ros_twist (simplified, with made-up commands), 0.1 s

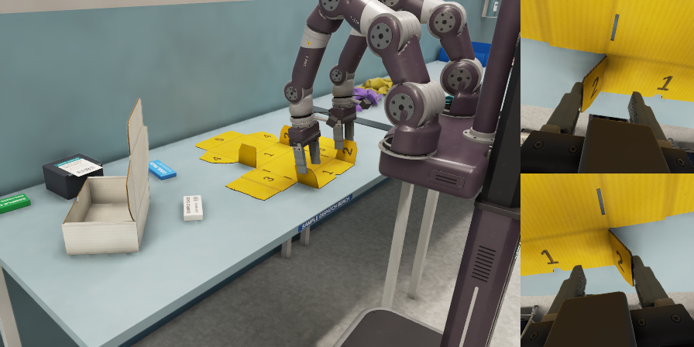R 364 -113 67, -19 7 -98, 0 -100 -7, 64. L 362 113 66, -19 -8 -98, 1 -100 8, 64. Base. Camera -254 1195 601, 54 -73 -42, -80 -60 3

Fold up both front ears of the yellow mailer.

right_twist: {linear: {x: -0.012, y: 0.130, z: -0.006}, angular: {x: 0.44, y: -0.51, z: -0.02}}
right_gripper: {position: 0.058}
left_twist: {linear: {x: -0.004, y: -0.130, z: 0.000}, angular: {x: -0.53, y: -0.47, z: 0.03}}
left_gripper: {position: 0.058}
cmd_vel: {linear: {x: 0.000, y: 0.000}, angular: {z: 0.00}}
